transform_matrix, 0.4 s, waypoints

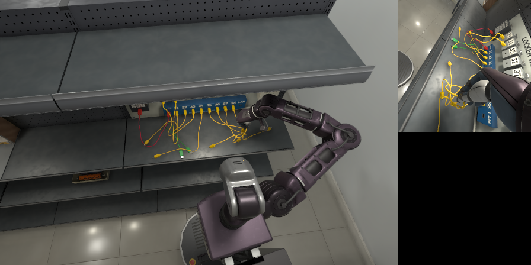R 404 -229 1232, -1 -28 -96, 52 82 -25, 0, tips 13 33 106, 18 41 105, 3 42 107, -11 38 102, -23 40 92. Base. Camera 4 100 2001, 48 -13 -87, -28 -96 -1
matrix: -0.856 0.517 -0.007 0.404 0.498 0.819 -0.284 -0.229 -0.142 -0.246 -0.959 1.232; gripper: 0.000; thumb: 0.013 0.033 0.106; index: 0.018 0.041 0.105; middle: 0.003 0.042 0.107; ring: -0.011 0.038 0.102; little: -0.023 0.040 0.092
base: 0.000 0.000 0.000

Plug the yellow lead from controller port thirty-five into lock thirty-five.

matrix: -0.915 0.361 0.179 0.424 0.264 0.873 -0.409 -0.260 -0.304 -0.327 -0.894 1.265; thumb: 0.014 0.057 0.097; index: 0.016 0.031 0.100; middle: 0.004 0.035 0.103
